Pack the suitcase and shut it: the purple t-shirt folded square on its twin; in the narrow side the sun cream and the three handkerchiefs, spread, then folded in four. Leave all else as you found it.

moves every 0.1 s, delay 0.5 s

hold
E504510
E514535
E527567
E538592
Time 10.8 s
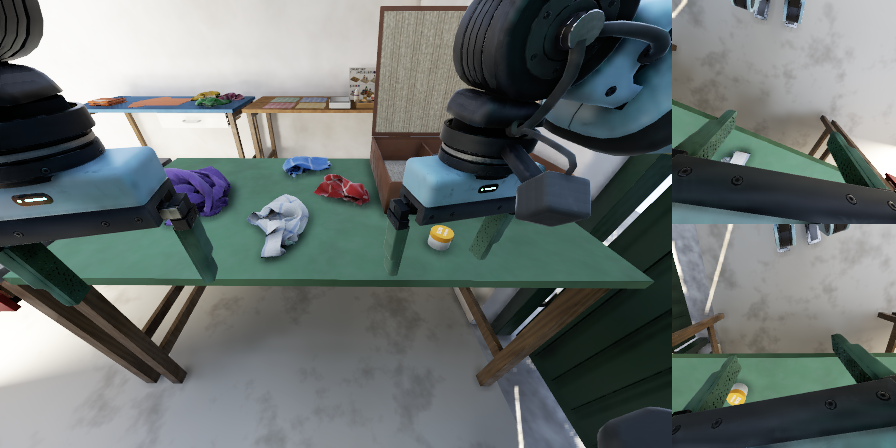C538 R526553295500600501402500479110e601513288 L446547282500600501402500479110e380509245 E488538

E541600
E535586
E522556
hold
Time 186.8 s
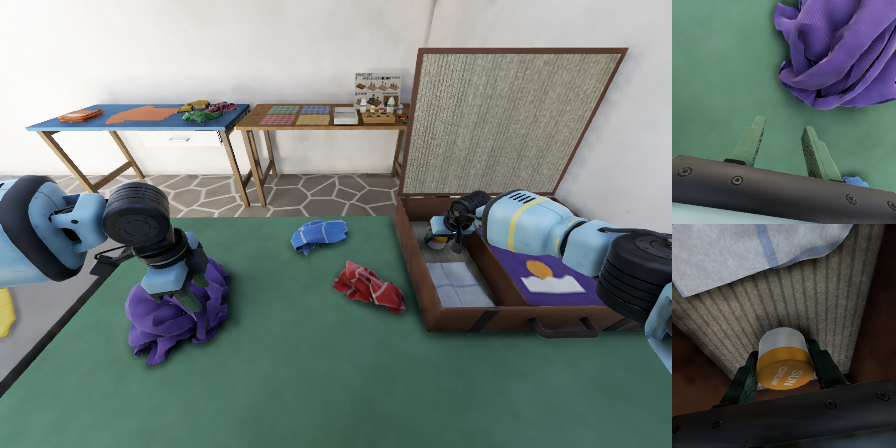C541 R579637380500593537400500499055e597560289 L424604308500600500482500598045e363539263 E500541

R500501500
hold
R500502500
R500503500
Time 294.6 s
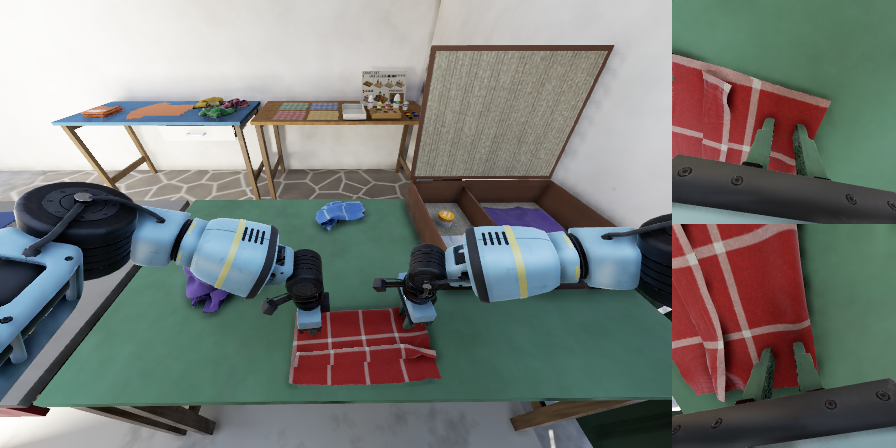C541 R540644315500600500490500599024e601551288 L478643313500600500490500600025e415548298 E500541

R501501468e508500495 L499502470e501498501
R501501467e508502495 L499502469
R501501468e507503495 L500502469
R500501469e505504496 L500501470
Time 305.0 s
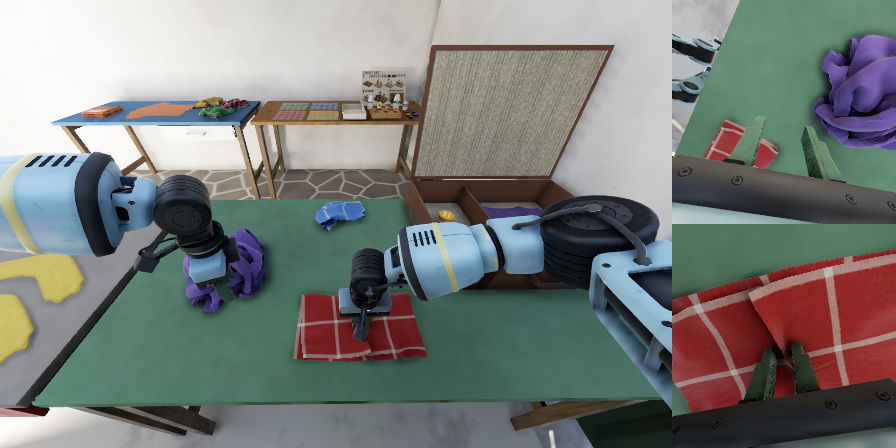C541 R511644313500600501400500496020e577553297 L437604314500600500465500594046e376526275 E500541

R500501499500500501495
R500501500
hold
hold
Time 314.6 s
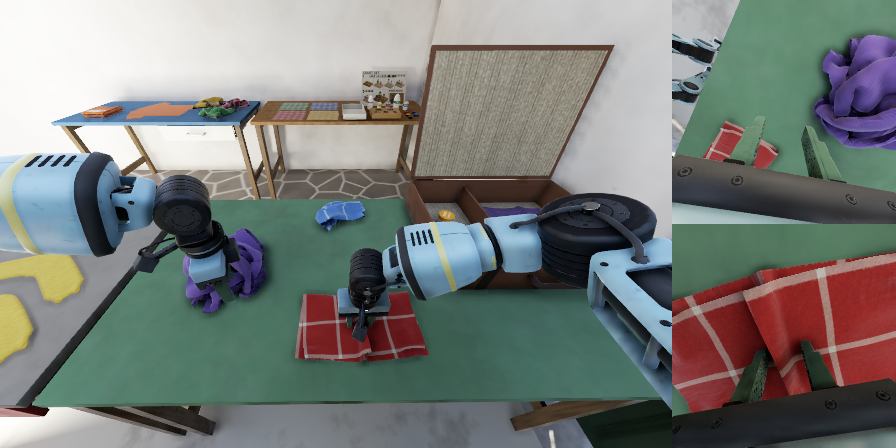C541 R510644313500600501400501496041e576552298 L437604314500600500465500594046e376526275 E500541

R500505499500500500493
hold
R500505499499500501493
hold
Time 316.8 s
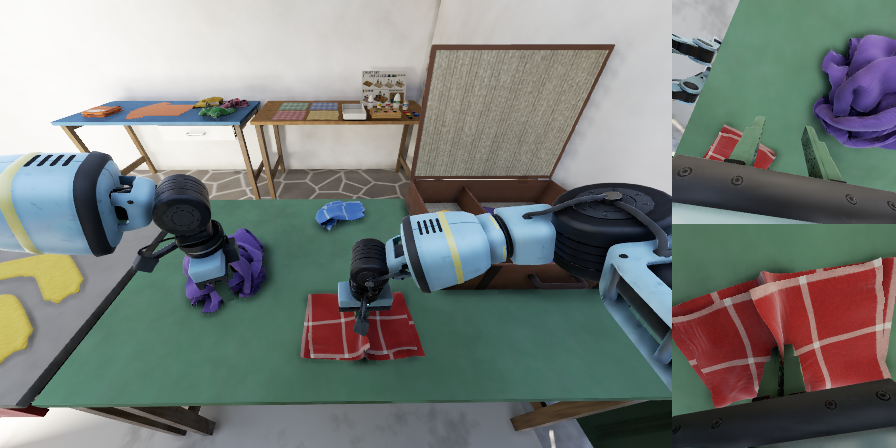C541 R510637312500600500400500496003e578548297 L437604314500600500465500594046e376526274 E500541

R502464500499505500500
R503465499500505500500
R504468500500505500500
R505474500500506500500
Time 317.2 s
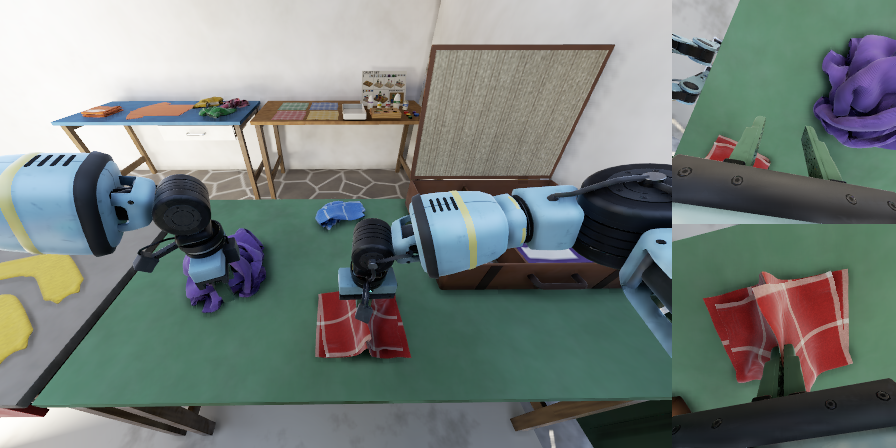C541 R510623312500600500400500496003e580541297 L437604314500600500465500594046e376526274 E500541

R506482499500510500500
R507487499500514499500
R510489498499515499500e507490495
R511490496499515500500e511489493
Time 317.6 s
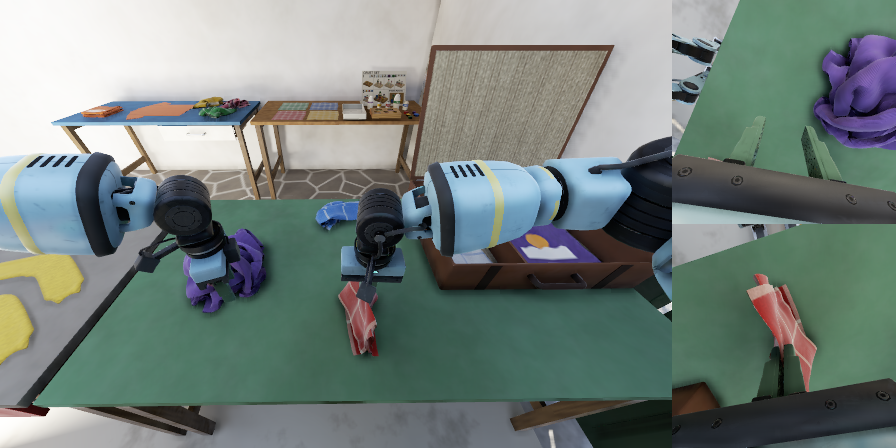C541 R512608312500600501400500504003e583533295 L437604314500600500465500594046e376526275 E500541

R513491494500515500500
R515491494500515500500
R516492493500515500500
R517492492500515500500
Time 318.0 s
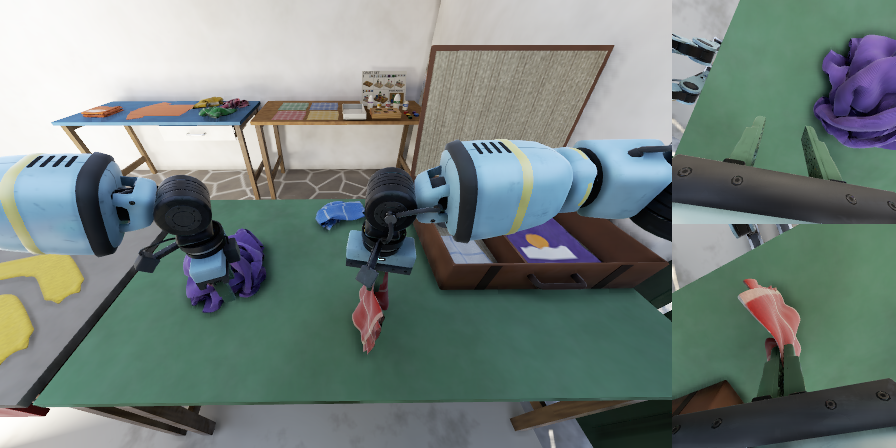C541 R514600312500600500402500520003e586528293 L437604314500600500465500594046e376526275 E500541

R517493491500515499500
R517494491499515499500
R517494491499516500500
R517495491500515500500
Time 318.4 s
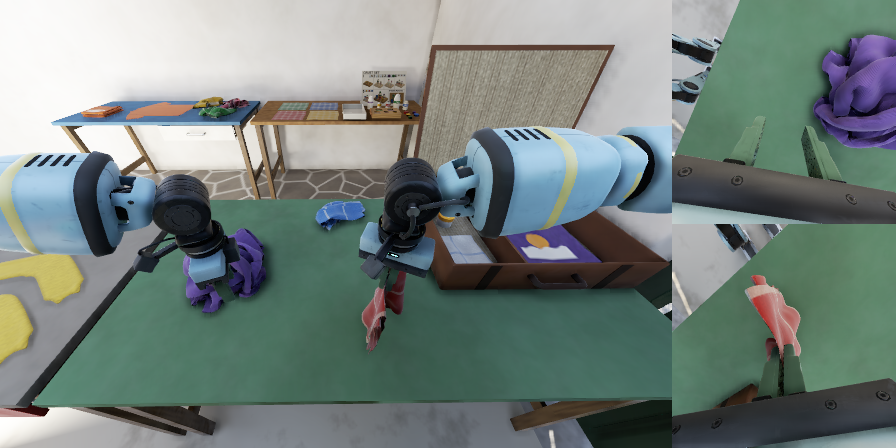C541 R520596310500600500408500539003e592524289 L437604314500600500465500594046e376526274 E500541

R517496491500515500500
R516496492500515500500e515495487
R515496493500515500500
R513498493500515499500
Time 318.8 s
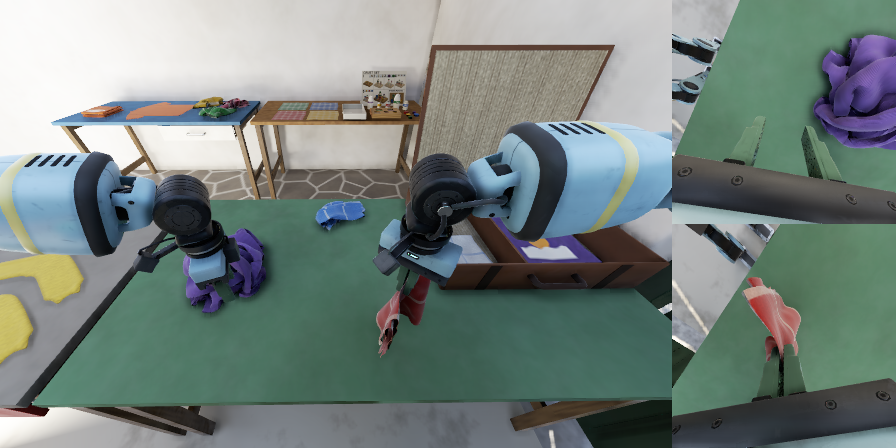C541 R527593306500600500420500559003e599522285 L437604314500600500465500594046e376526274 E500541

R511499494499515499500
R509499495500515500500
R505499497500509500500
hold
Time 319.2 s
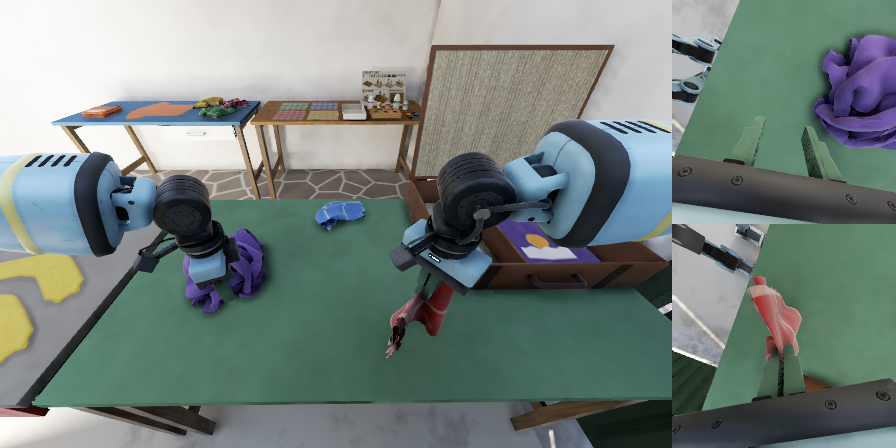C541 R535591302500600500438500578003e606521279 L437604314500600500465500594046e376526274 E500541

hold
hold
hold
B507496500
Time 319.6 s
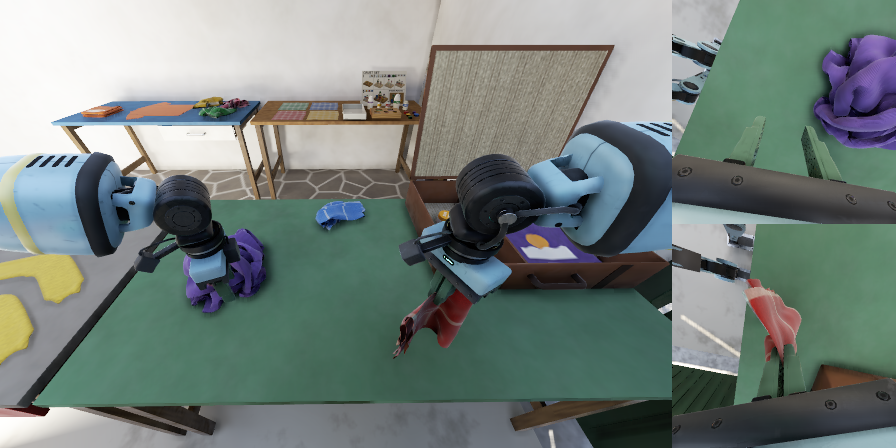C541 R540590299500600500456500590003e611520275 L437604314500600500465500594046e376526275 E500541

B519489500
L502501502500500500500 B532481500
L503502505 B541475500
B546473499
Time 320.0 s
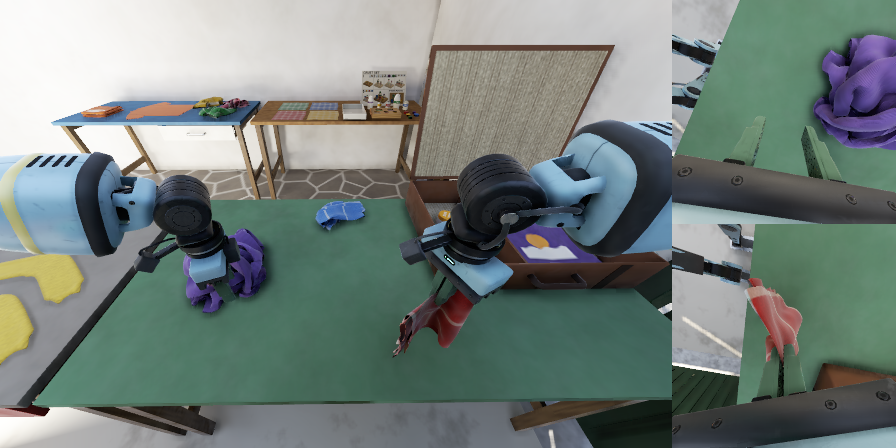C541 R540590299500600500457500590003e611520275 L437604314500600500465500594046e376526275 E500541

R501501501 B545474499
B538477500
B528483500
B514491500
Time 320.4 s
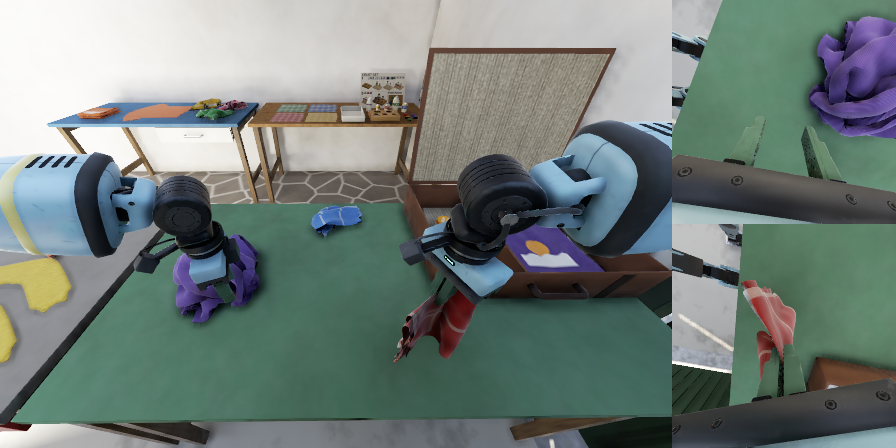C541 R540590300501600500457500590003e610520273 L437604314500600500465500594046e375526273 E500541

hold
hold
hold
hold
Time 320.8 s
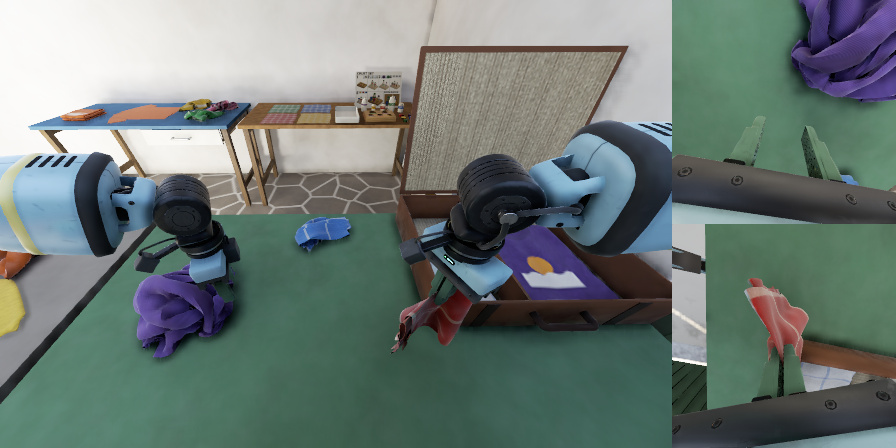C542 R540591299500600500457500590003e610520272 L437604313500600500465500594046e375526272 E500541

hold
hold
hold
hold
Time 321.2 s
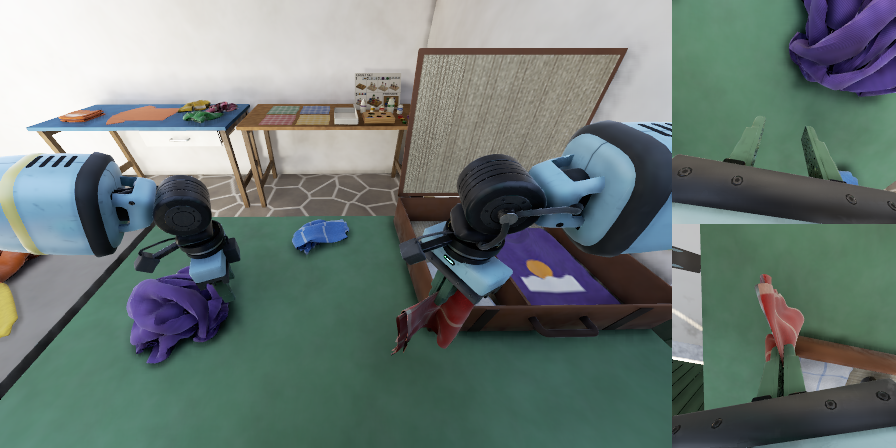C541 R540590300500600500457500590003e612520276 L437604314500600500465500594046e376526275 E500541

hold
hold
R511500496500505500500
R523500492500510500500
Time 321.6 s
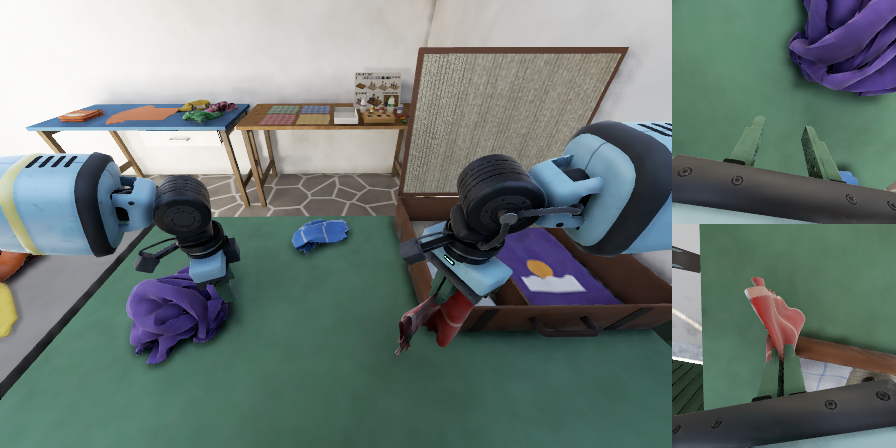C542 R540590299500600500457500590003e611520275 L437604314500600500465500594046e376526274 E500541

R532500490500512500500
R535500491500512500500
R537501492500511500500
R539502492500511500500e525510465
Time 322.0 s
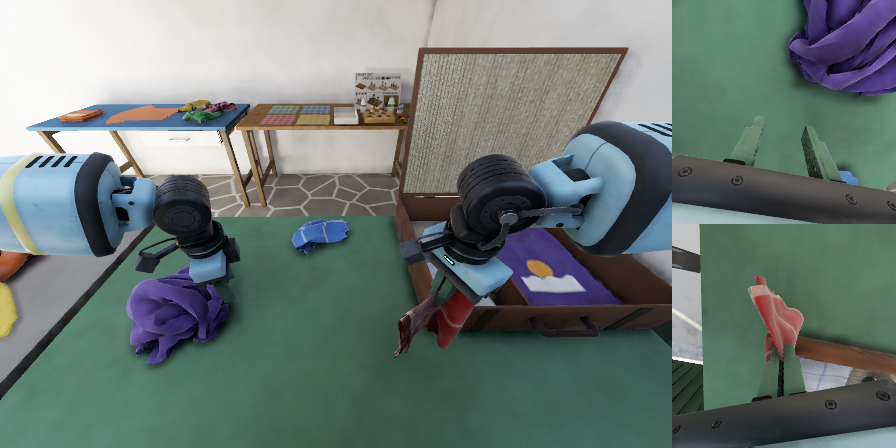C541 R540590299500600500457500590003e611520275 L437604314500600500465500594046e376526274 E500541

R538502492500512499500e524512465
R535501494500512499500e521516468
R531502496499511500500e515515473
R526503500500510500500e511511478
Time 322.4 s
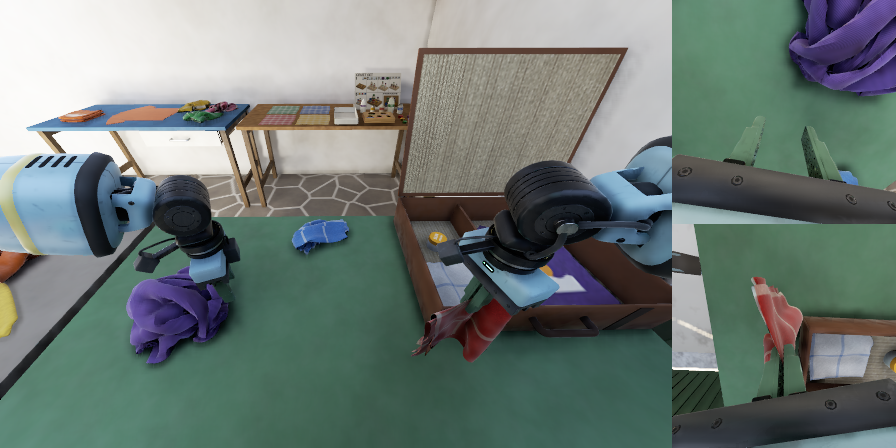C541 R552590296500600500472500596003e622524265 L437604314500600500465500594046e376526275 E500541

R521506509500507499500
R517509521
R513514530
R509516536
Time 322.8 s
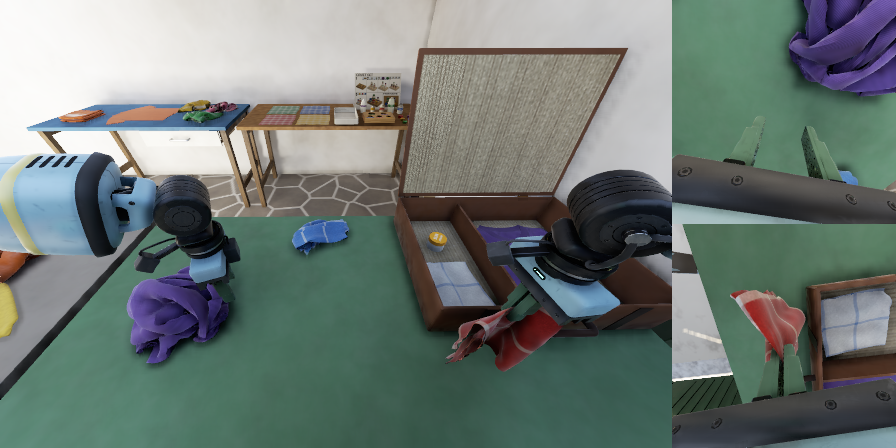C541 R570592292500600500491500600003e633530250 L437604314500600500465500594046e376526275 E500541

R504517536
R500517534
R499518533e487496524
R499518533
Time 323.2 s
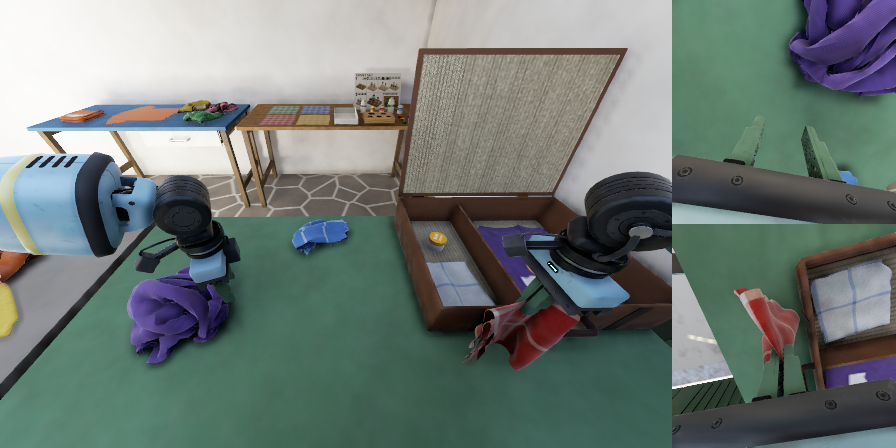C541 R579595298500600500499500600003e635533245 L437604314500600500465500594046e376526275 E500541

R499517531
R499517528
R500514523
R500510517
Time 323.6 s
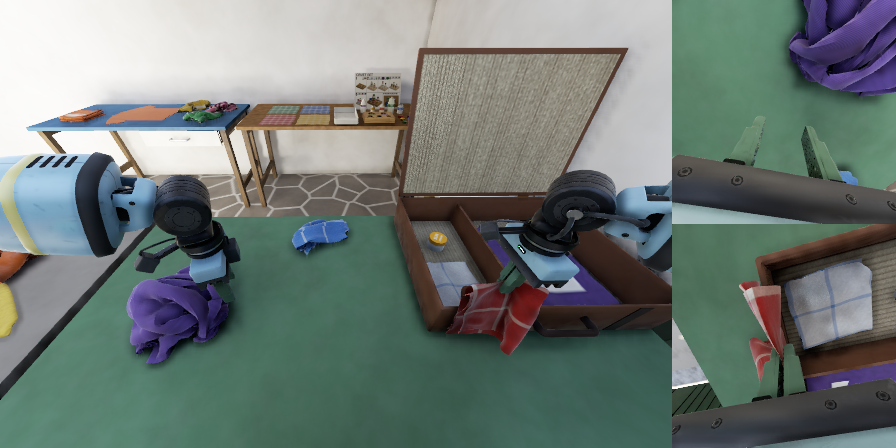C541 R581602313501600499499501600003e631533255 L437604314500600500465500594046e376526275 E500541

R500505509
hold
hold
hold
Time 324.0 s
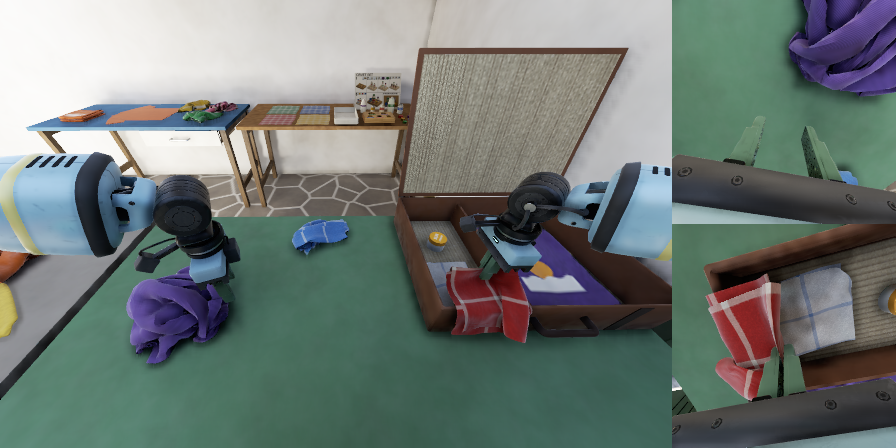C541 R581609325501600499499501600003e624534265 L437604314500600500465500594046e376526274 E500541

hold
R500500500500500501500
hold
hold
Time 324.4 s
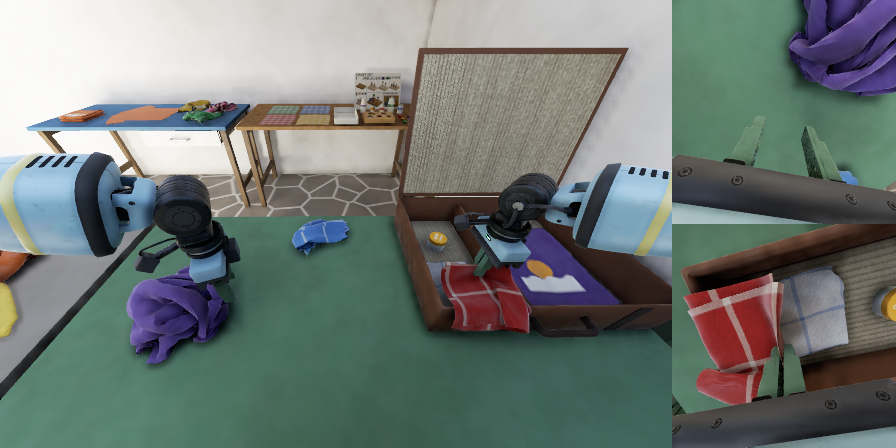C541 R581612330501600500499500600003e622535269 L437604314500600500465500594046e376526275 E500541

hold
hold
hold
R500503504499500500500
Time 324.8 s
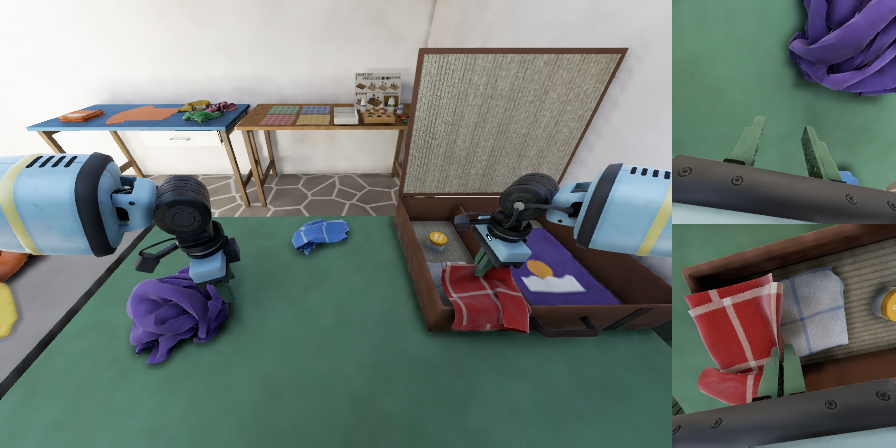C541 R581612329500600500499500600003e622535268 L437604314500600500465500594046e376526275 E500541

R500506508498500500500
R499509511497500500500
R499511513497500500500
R500512515498500500500
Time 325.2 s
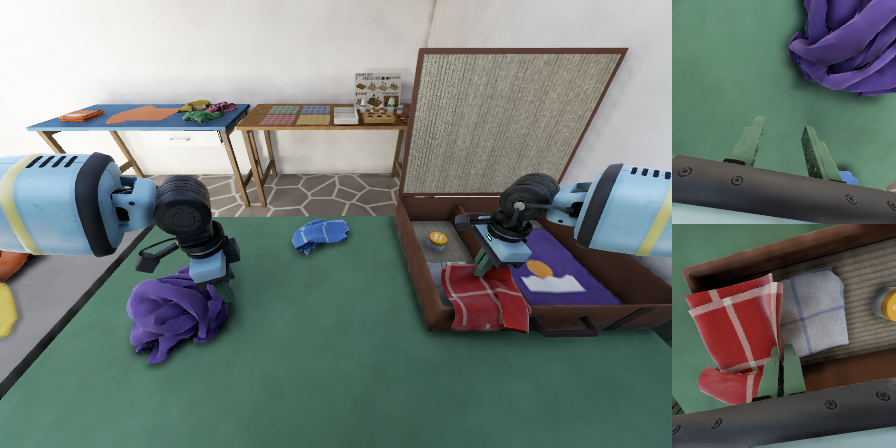C541 R581612329500600500499500600003e622535268 L437604314500600500465500594046e376526275 E500541

R501514515498500500500
R500514514497500500500
R500514513497500500500
R500514512497500500500
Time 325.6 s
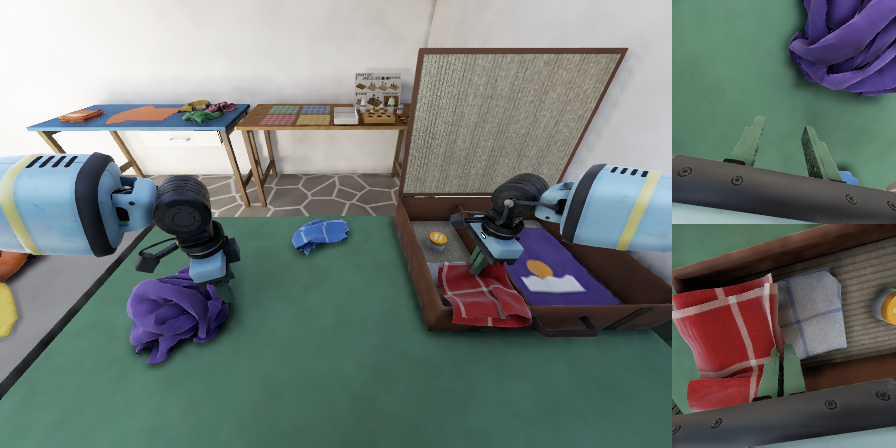C541 R581614332500600497499503600003e619536272 L437604314500600500465500594046e376526275 E500541

R501514510497500499500
R500514509497500499500
R500515509496500500500e483509513
R500515510496501500500
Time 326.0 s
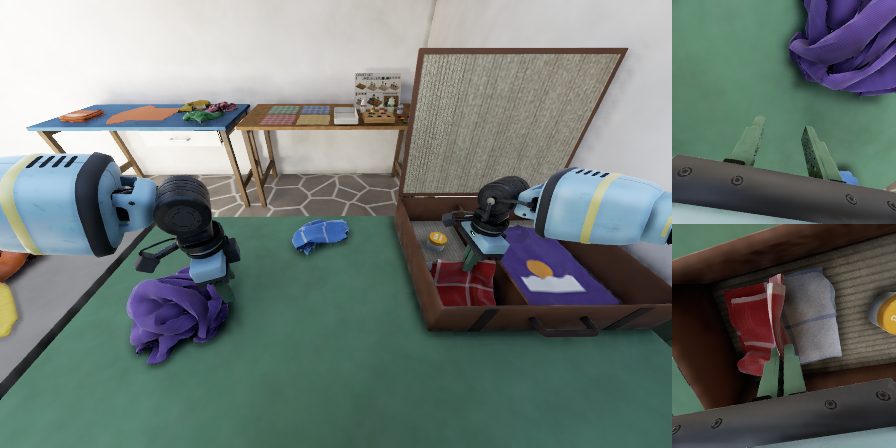C541 R581621340500600492499508600003e614540278 L437604314500600500465500594046e376526275 E500541

R500514510497500500500
R500513510496500500500
R501512510496500500500
R500511510496500500500
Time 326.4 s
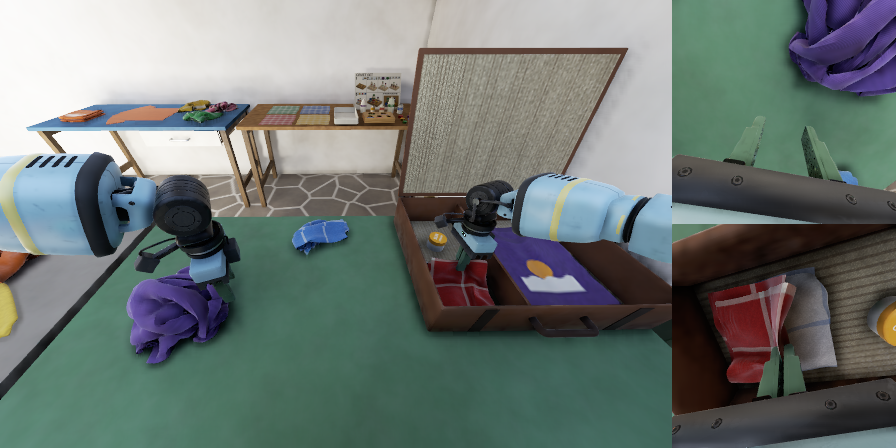C541 R581627344500599487499513599003e607544283 L437604314500600500465500594046e376526275 E500541

R500509508496500500500
R500505505
R500501502499500499500
hold
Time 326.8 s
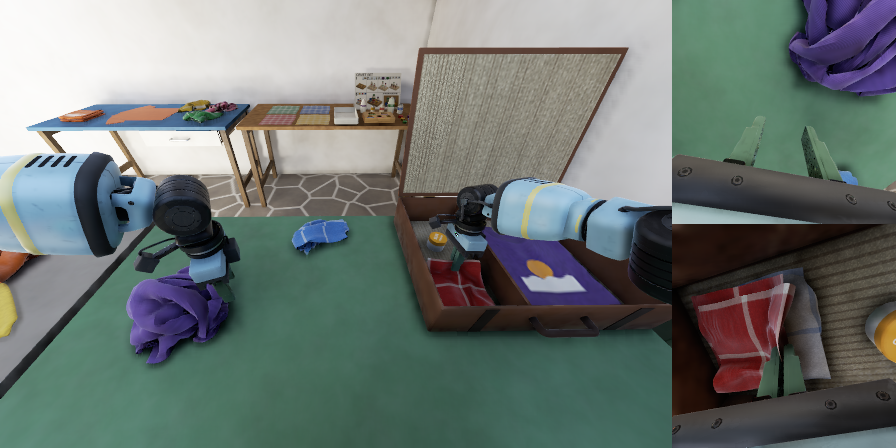C541 R581632348500598481499519598003e599550289 L437604314500600500465500594046e376526274 E500541

hold
hold
R500501500501500500510
R500502500502500500523
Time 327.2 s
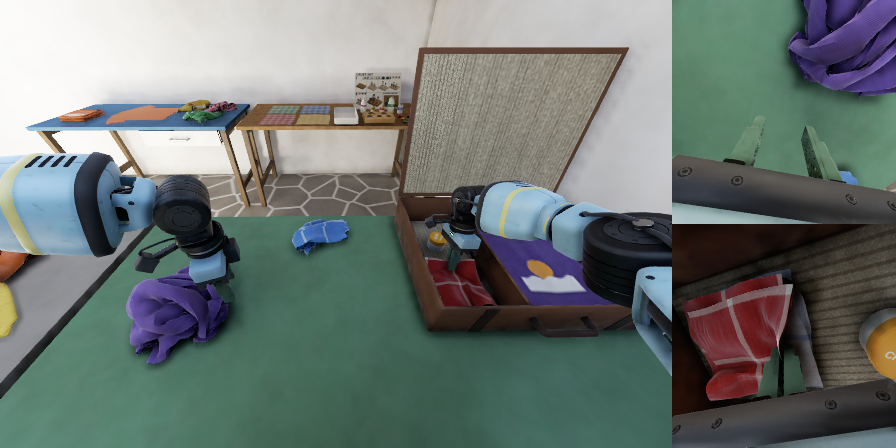C541 R581636351500597476499524597003e591555292 L437604314500600500465500594046e376526274 E500541

R501502501502500500500
R501501503503500500504
R500501507505500500500
R499500512508500500500
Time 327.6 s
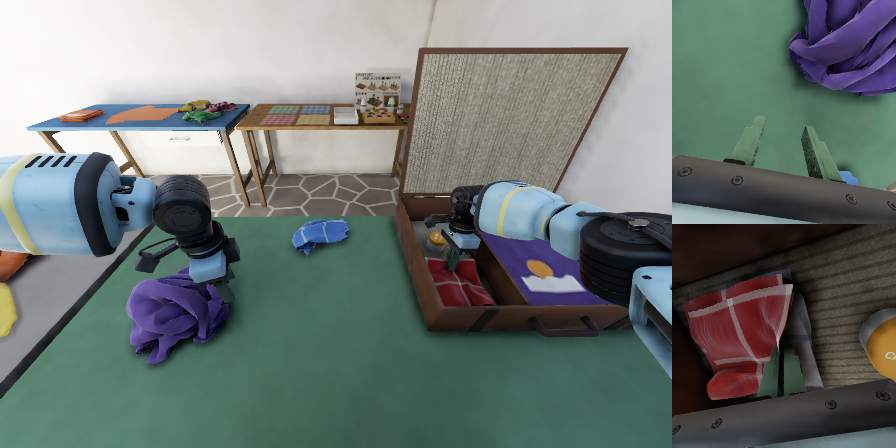C541 R581636351501597476499524597003e590556293 L437604314500600500465500594046e376526274 E500541

R499500518509500501500
R500499521509500501500
R500500519510500500500
R500499514509500500503
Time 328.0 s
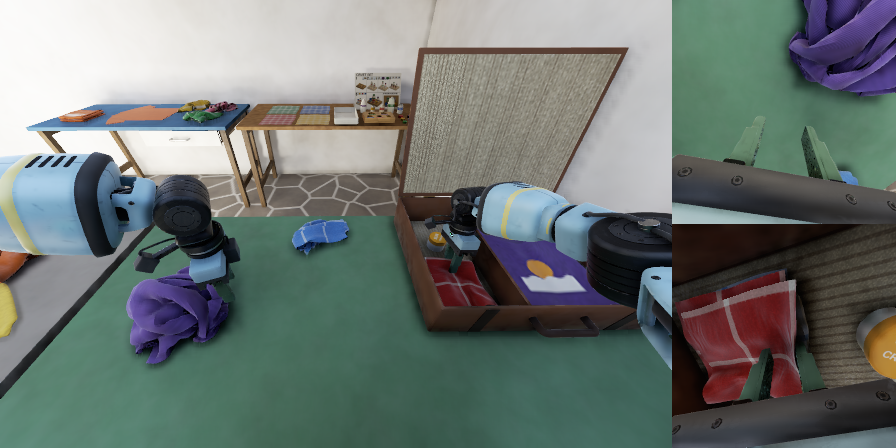C541 R581636352501598480499520598028e592555292 L437604314500600500465500594046e376526274 E500541

R500490506505500500500
R500479499502500500500
R500470495
R499465492500500500503
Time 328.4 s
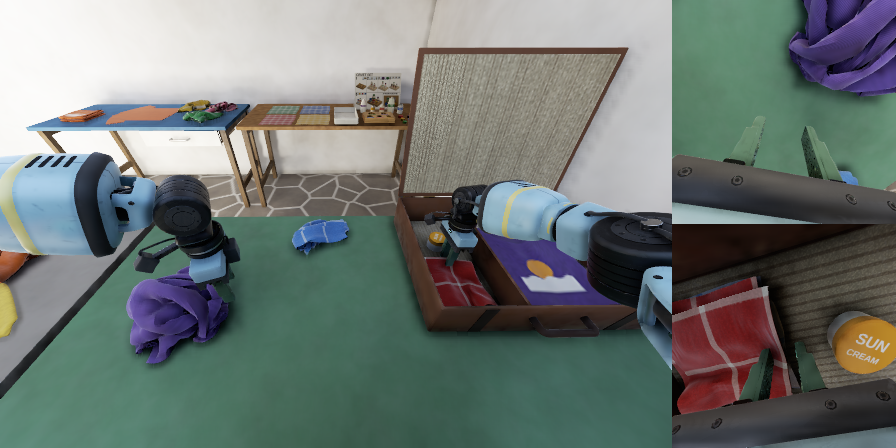C541 R581636360500600493499507600028e592555292 L437604314500600500465500594046e376526274 E500541

R498464488
R498466483500500500504e519473487
R497466476
R496466471499500500504
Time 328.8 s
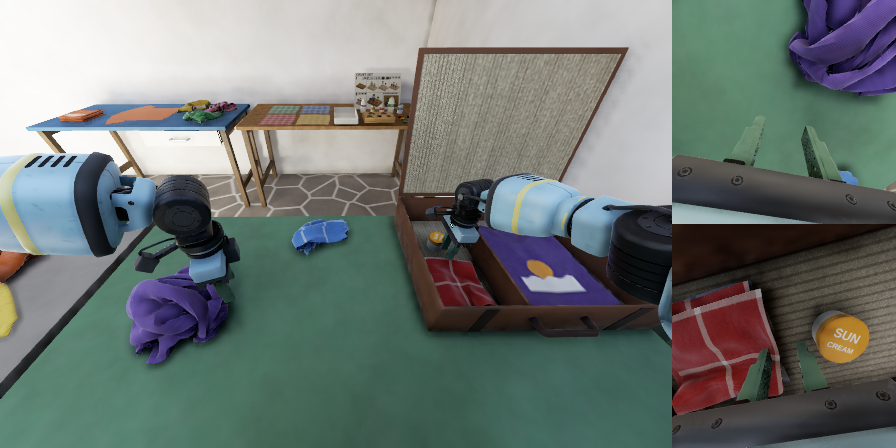C541 R581630362500600500499500600031e595551291 L437604314500600500465500594046e376526274 E500541

R496468469
R496471470499500500503
R496476473
R497482479
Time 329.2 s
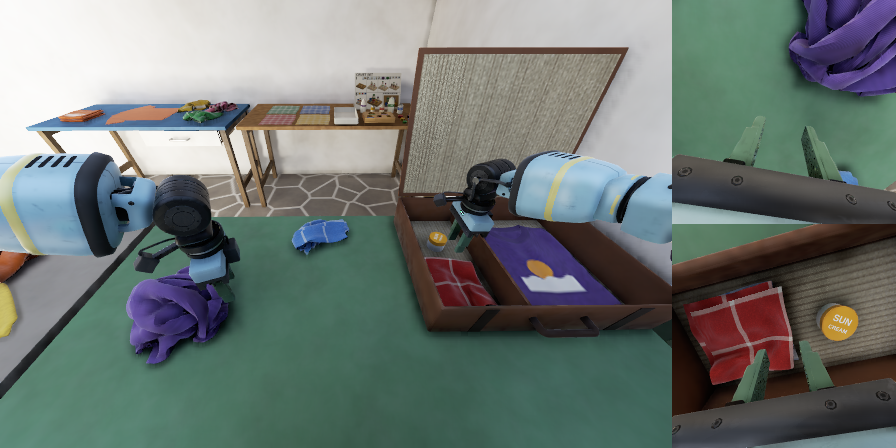C541 R580615355500600501499499600038e603540286 L437604314500600500465500594046e376526274 E500541

R499490489
R500497497
hold
hold
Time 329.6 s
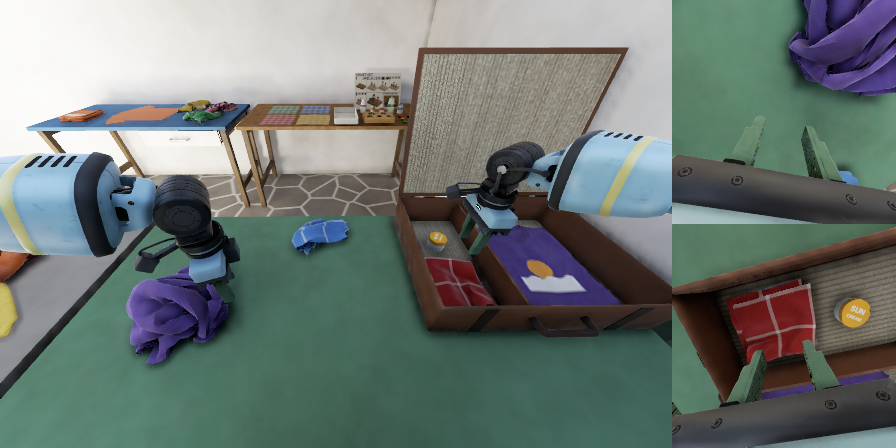C541 R578602342500600500499500600045e613531277 L437604314500600500465500594046e376526274 E500541

R495500500501493500500 L501500503501496500500
R491500500502486499503 L501500507501492500500
R488500500503484499500e496496503 L501501510501490500500
R486500501503484499500 L502501512502490499503
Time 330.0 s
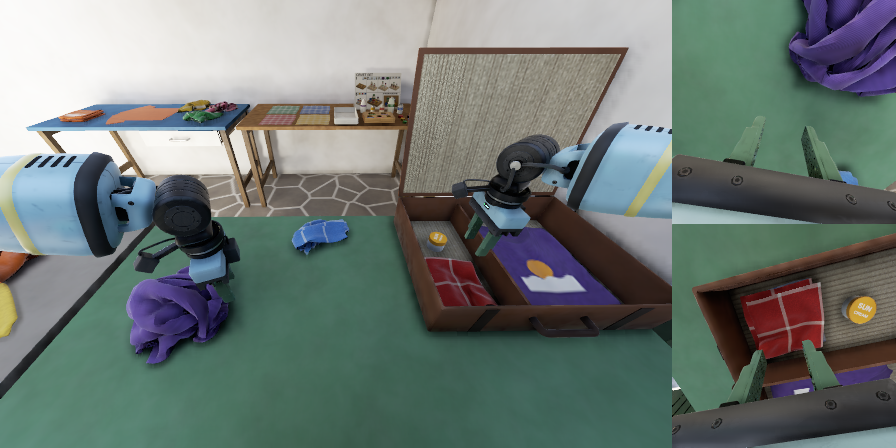C541 R578598338500600500499500600045e616529273 L437604314500600500465500594046e376526275 E500541

R483500501503484499500 L503501514502490499500
R482501501502484499500 L503502515502490500500
R481500501502484499500 L503502516502490500500
R480500501503483499500 L503502517502490499500
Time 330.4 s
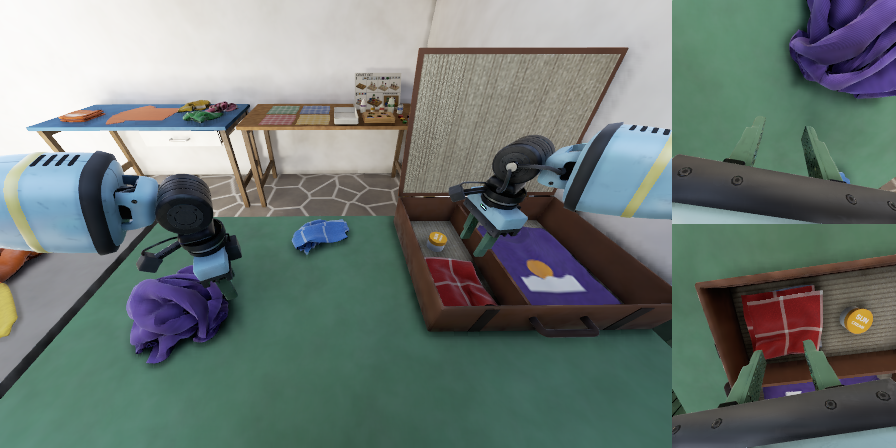C541 R575598338501600502486498599048e616529274 L437604316500600501458499591046e376526275 E500541

R478500501503483499500 L504502517501491499500
R477500502503484499500 L504502518501491500500
R477500503502484499500 L504502518502490500500e511499508
R478500502502484499503 L503503517502490500503e510499507
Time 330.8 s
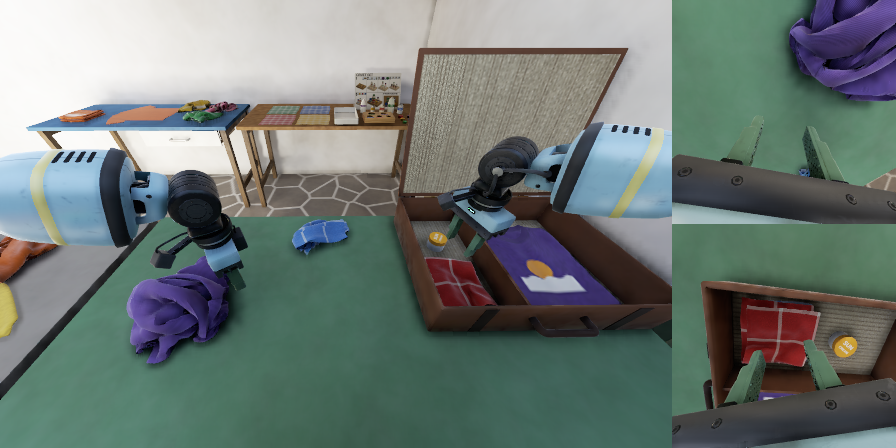C541 R569598339501600506465495593048e614528276 L438605321500600504446497584049e379526277 E500541

R478500502503484499500 L504503517502490499500e510500507
R478500502503484499500 L503503516502490499500
R478501504503484498500e487496508 L504503516503491499500
R478503506503485497500 L504503517504492498500
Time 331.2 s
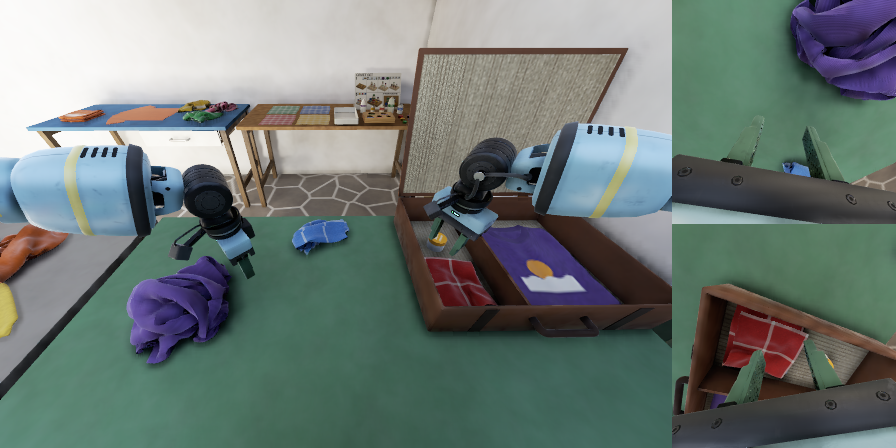C541 R558598339501599510440492580048e610528279 L440606330500600506433496574049e383527281 E500541

R476504508504485496500 L504504518505492498500
R474507510504485496500 L504505518505492498500
R473509512504485496500 L505506518505492498500
R473510514504485496500 L506506519505491498500
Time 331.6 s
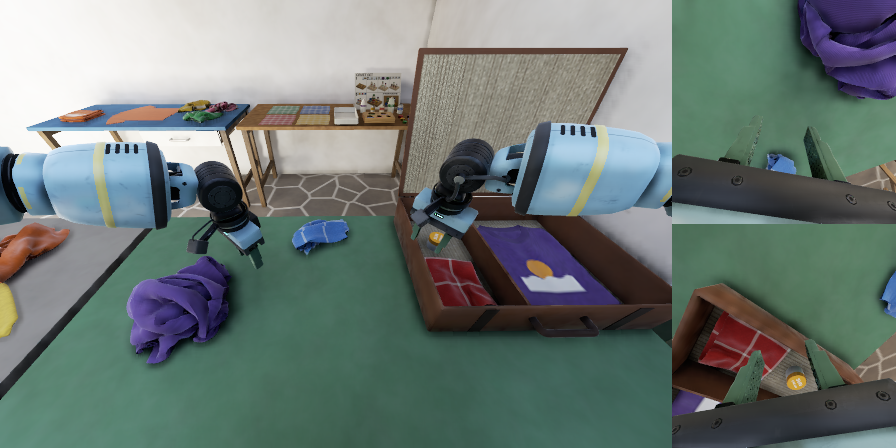C541 R548598341500599514422491562051e605527282 L441607337500600509422494563052e387527284 E500541

R473511515504485496500 L506506519505491498500
R473512516504485496500 L505506519505492498500
R473513516504485496500 L505506518505492498500
R473513516504485497500 L505506517505492498500e511501506
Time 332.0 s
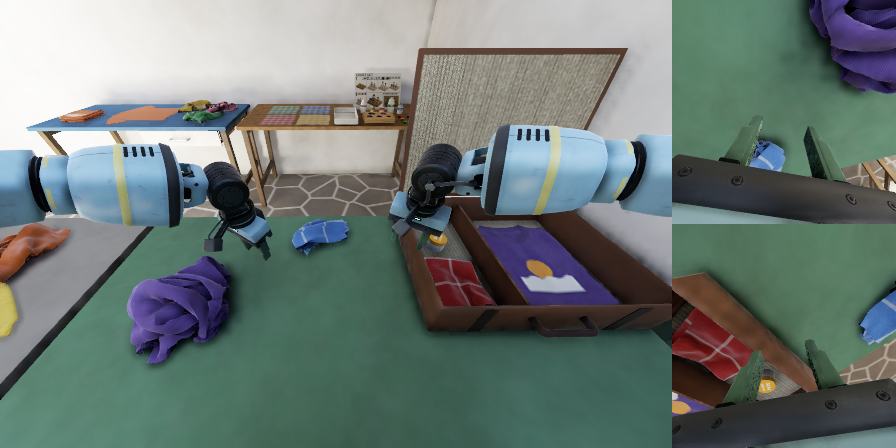C541 R537601345502598520409494542051e597527288 L443609345501599516415493552052e390529286 E500541

R475512516504485497500e474507508 L505506517505492498500e510502506
R478512516504485496500 L505505515505492498500e509504505
R480510515504485496500 L504505513505492498500
R481511512504485496500 L503505512505491498500
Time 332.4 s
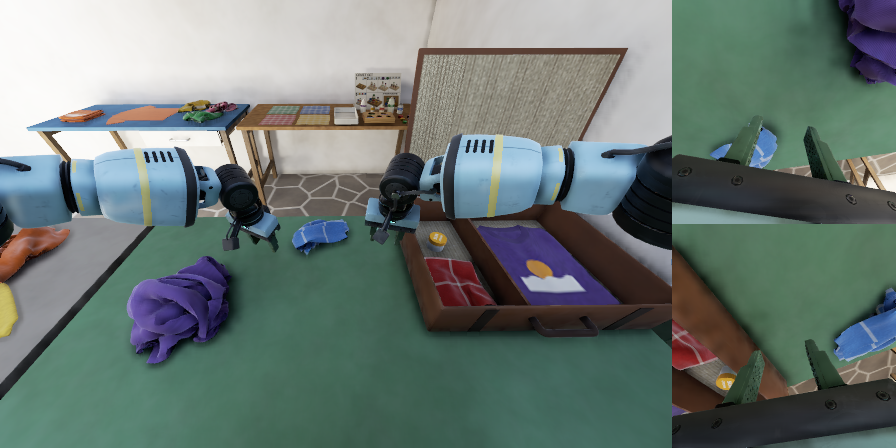C541 R527605350503597525403497522051e585531294 L445611352502597522409492542052e394532289 E500541

R485509510504485496500 L503504510505491498500
R489506509504486497500 L503503508505493498500
R494503505503491498500 L501502504503496499500
hold
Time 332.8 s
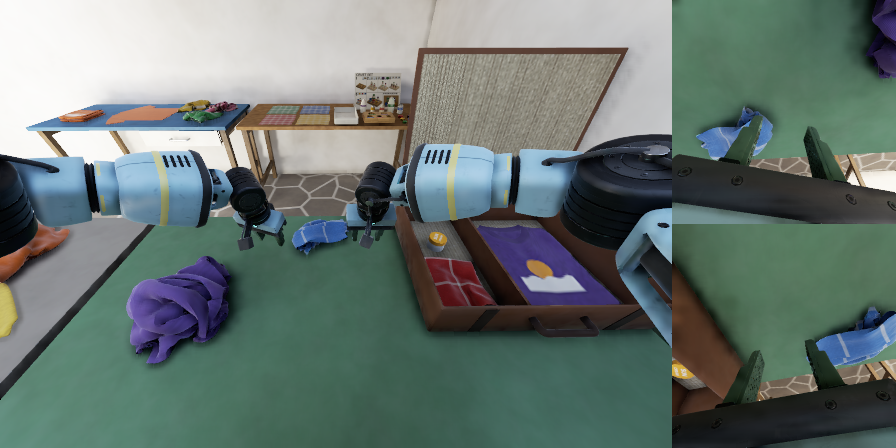C541 R515611358502595532400503497051e574534297 L447614360501595531404492528052e398534291 E500541

hold
R500500500
R502499498499501501500 L502501500500499500496
R512493487496505502500 L512508500499496499500
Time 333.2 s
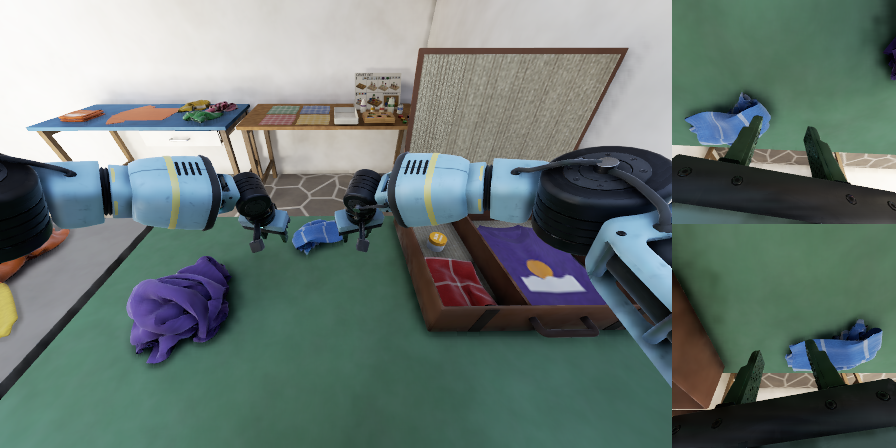C541 R509614362500593537403509477051e568538299 L448615364500593537402493517052e400535292 E500541

R524487474493509502500 L523517501499494498497
R532482466491511503500 L532524501499493497500
R533481463490511503500 L533527501498493497497e531518510
R527483468490511503500 L529527501498493497500e530518508
R519489477491510503500 L522525503499494498500e525519506
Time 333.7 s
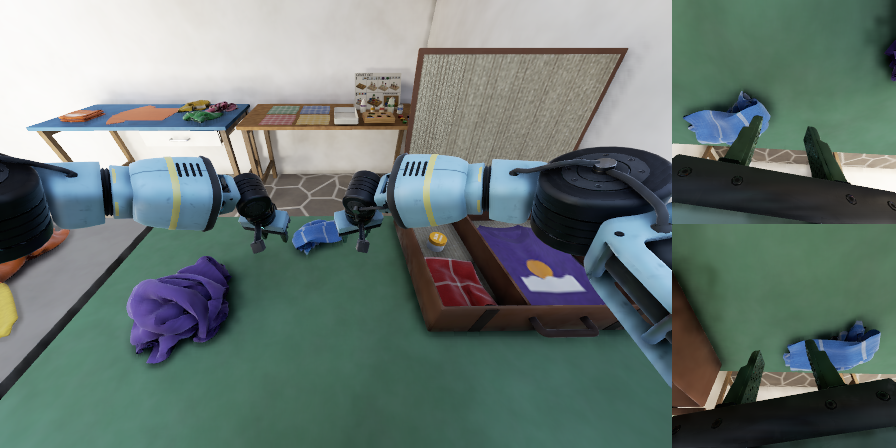C541 R509614362500593537404510475051e568538299 L449616364500593537401493515048e401535293 E500541

R510495488494506502500 L513524505499496498500e519519504
L507522508
R500498500 L504519512
L503520512
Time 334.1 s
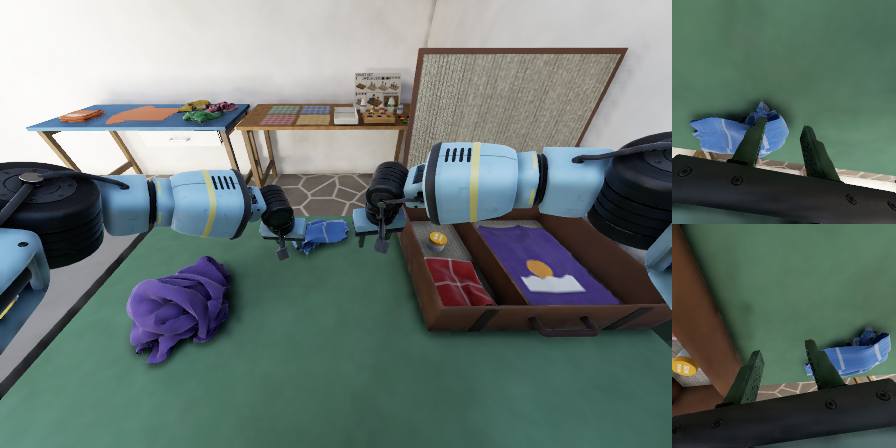C541 R521608349500597526401503489051e582531295 L460625365499594535400498505042e412542297 E500541

L503515512
L502511510
L501506505
hold
